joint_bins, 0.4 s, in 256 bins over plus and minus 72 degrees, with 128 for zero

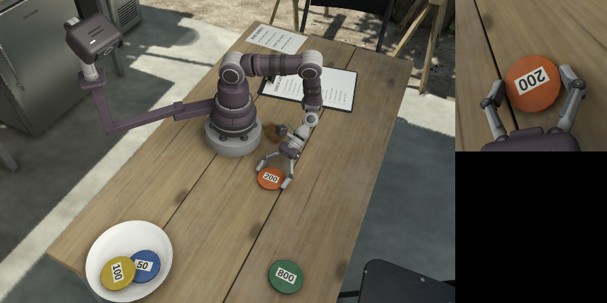R joints -60 72 10 106 61 28 -71, 190 50 11, 40 -71 -57, -87 -49 0, 73. Camera 743 -243 829, -63 19 -76, 30 96 -1

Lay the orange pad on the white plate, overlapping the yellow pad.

129 113 129 139 130 132 125 176
